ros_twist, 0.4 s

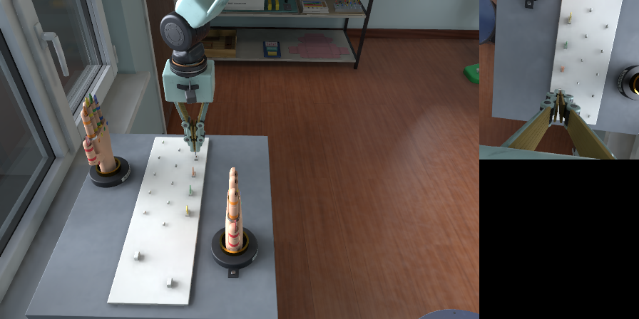R 881 -426 849, 1 0 -100, 100 0 1, 1. Base. Camera 741 404 1544, 1 -74 -67, -100 -2 1

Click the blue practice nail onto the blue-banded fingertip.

twist: {linear: {x: -0.023, y: 0.148, z: 0.155}, angular: {x: -0.01, y: -0.02, z: -0.02}}
gripper: {position: 0.000}
cmd_vel: {linear: {x: 0.000, y: 0.000}, angular: {z: 0.000}}
